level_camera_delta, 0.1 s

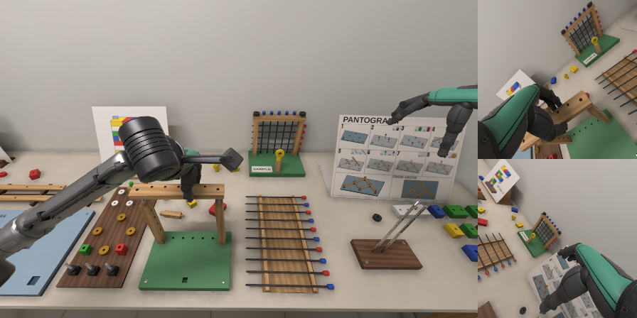R 397 247 380, -7 99 13, -44 -14 89, 96, tips 15 -12 123, 21 106 124, 4 106 125, -13 107 122, -28 104 102. L -107 342 304, -7 100 2, 0 2 -100, 29, tips 16 -24 125, 24 -68 125, 6 -68 125, -11 -43 56, -22 -42 51. Base. Head 0 35. Camera 1355, 0 64 77, 100 0 0

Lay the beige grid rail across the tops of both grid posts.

R500500500 L499506500499501500485t501486497i499507498m500507498r500500500l501500500 B500500500
